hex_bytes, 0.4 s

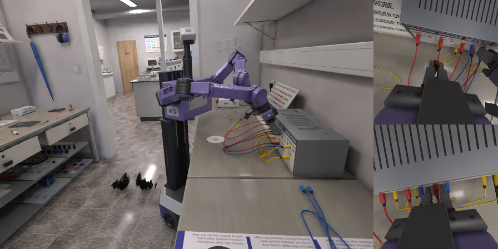R 415 369 950, 47 88 -7, -14 0 -99, 23. L 371 316 1119, 42 91 -6, -14 0 -99, 11. Base. Camera 486, -2 31 95, 100 6 0

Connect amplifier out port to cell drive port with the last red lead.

7428AA53A7FD7D6801B8F83F9B29FF800800800FEE800800800
